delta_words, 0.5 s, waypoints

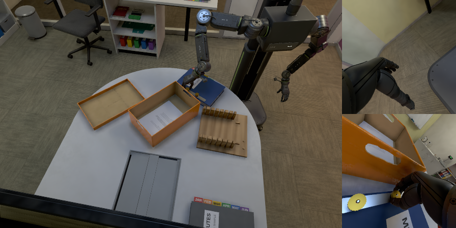R 130 1099 980, 0 100 0, -98 0 -17, 15, tips 15 24 105, 20 51 106, 6 52 105, -8 36 47, -18 36 43. L 970 1412 1174, 0 100 0, -9 0 100, 81, tips 13 10 103, 18 -89 104, 3 -90 105, -11 -90 102, -24 -88 86. Base. Camera 1914, 1 82 57, 100 -1 0

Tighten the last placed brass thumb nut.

R right 0 tipaway 0 open 5t500497500i500503500m500503500r500500500l500500500 L right 0 B500500500
